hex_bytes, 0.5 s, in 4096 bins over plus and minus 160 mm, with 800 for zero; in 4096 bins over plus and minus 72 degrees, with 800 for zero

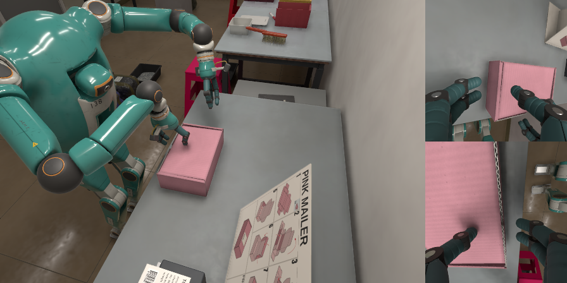R -155 639 652, 15 97 17, -95 10 31, 58, tips 0 -37 145, 12 38 146, -12 38 147. L -22 570 777, 11 88 -46, -19 -43 -88, 44, tips 0 31 145, 12 -30 147, -12 -30 147. Base. Camera 726, -2 70 71, 100 3 0

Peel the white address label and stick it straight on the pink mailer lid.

93F6F85BF898807658ACB8008437FF800793805800773803800800800800800800A75800800800800800800800800800800800800
